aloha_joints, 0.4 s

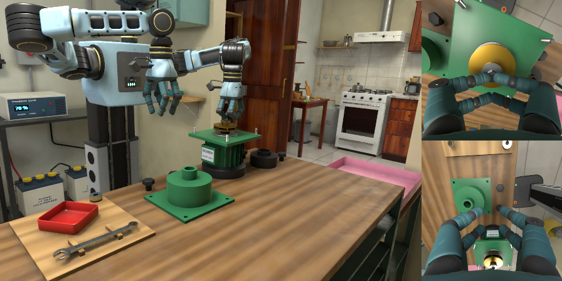R joints 113 47 -98 107 -73 94 65, 444 -172 1125, 1 0 -100, -99 10 -1, 25, tips 19 -21 131, 19 21 131, -19 21 131, -19 -21 131. L joints 106 30 -102 94 -77 85 167, 483 92 1062, 0 0 -100, -26 97 0, 3, tips 19 10 108, 19 -9 108, -19 -5 108, -19 6 108. Torso joints 752. Base. Camera 1072 -701 1253, -63 74 -25, 76 65 3
[1.850, 0.519, -1.788, 1.639, -1.336, 1.476, 2.916, 0.03, 0.019, 0.010, 0.108, 0.019, -0.009, 0.108, -0.019, -0.005, 0.108, -0.019, 0.006, 0.108, 1.971, 0.827, -1.713, 1.870, -1.275, 1.634, 1.133, 0.23, 0.019, -0.021, 0.131, 0.019, 0.021, 0.131, -0.019, 0.021, 0.131, -0.019, -0.021, 0.131, 0.752, 0.000, 0.000, 0.000]

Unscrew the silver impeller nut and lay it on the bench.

[1.833, 0.493, -1.764, 1.628, -1.348, 1.485, 2.325, 0.11, 0.019, 0.015, 0.108, 0.019, -0.016, 0.108, -0.019, -0.011, 0.108, -0.019, 0.011, 0.108, 1.972, 0.827, -1.713, 1.870, -1.275, 1.635, 1.133, 0.23, 0.019, -0.021, 0.131, 0.019, 0.021, 0.132, -0.019, 0.022, 0.131, -0.019, -0.021, 0.131, 0.752, 0.000, 0.000, 0.000]
